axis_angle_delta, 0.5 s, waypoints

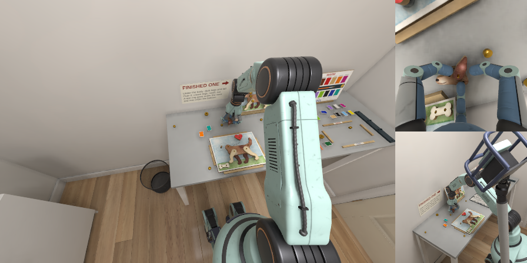R 540 -119 14, 0 0 -100, 82 58 0, 34, tips 0 -25 132, 22 12 133, -21 12 132. Base. Camera 46 195 665, 57 -12 -81, -21 -98 0

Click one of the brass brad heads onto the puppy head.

position: -0.2 0.5 2.1; gripper: 3.4; thumb: 0.0 0.0 0.0; index: 0.0 0.0 0.0; middle: 0.0 0.0 0.0
base: 0.0 0.0 0.0
